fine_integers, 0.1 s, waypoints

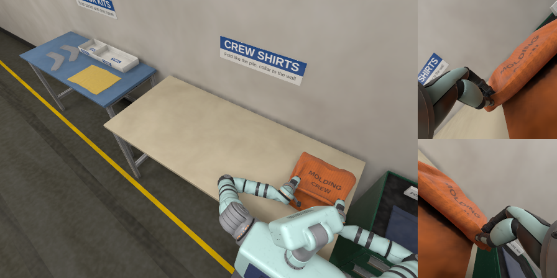R 509 -107 122, 45 -1 -89, 89 -1 46, 0, tips 18 26 105, 18 40 105, 4 37 105. L 511 114 123, 46 -1 -89, -89 1 -46, 0, tips 4 -27 104, 18 -36 103, 2 -42 107. Base. Camera -277 90 1317, 50 39 -77, 58 -81 -3
50940,-10654,12203,19716,19418,4671,4,1827,2596,10476,1767,4009,10482,407,3711,10450,51125,11391,12327,-19438,19733,-4810,0,448,-2716,10430,1751,-3641,10342,248,-4243,10743,0,0,0

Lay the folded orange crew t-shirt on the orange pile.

49993,-10664,11511,19786,19513,4468,0,1669,5766,8958,1470,1976,9271,455,2883,9910,50282,11457,11633,-19553,19855,-4566,54,1606,-6198,8806,1454,-1986,9407,428,-2754,9875,26,2,4
